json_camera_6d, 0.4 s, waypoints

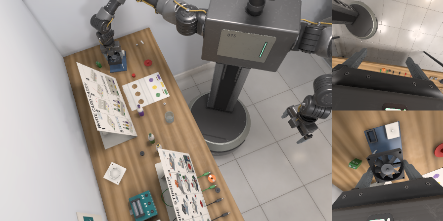R -318 -328 1550, 6 41 91, 99 -14 -1, 79. L 525 75 1046, 6 42 91, 33 85 -41, 110. Base. Camera 1338, -6 -42 -91
{"right": {"position": [-0.318, -0.328, 1.550], "rotation": [-0.122, -0.900, 0.419, 0.991, -0.137, -0.006], "gripper": 0.079}, "left": {"position": [0.525, 0.075, 1.046], "rotation": [0.943, -0.321, 0.082, 0.325, 0.850, -0.414], "gripper": 0.110}, "base": [0.000, 0.000, 0.000]}

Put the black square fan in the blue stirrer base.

{"right": {"position": [-0.313, -0.319, 1.573], "rotation": [-0.113, -0.901, 0.419, 0.992, -0.129, -0.010], "gripper": 0.071}, "left": {"position": [0.525, 0.075, 1.046], "rotation": [0.943, -0.321, 0.082, 0.325, 0.850, -0.413], "gripper": 0.110}, "base": [0.000, 0.000, 0.000]}
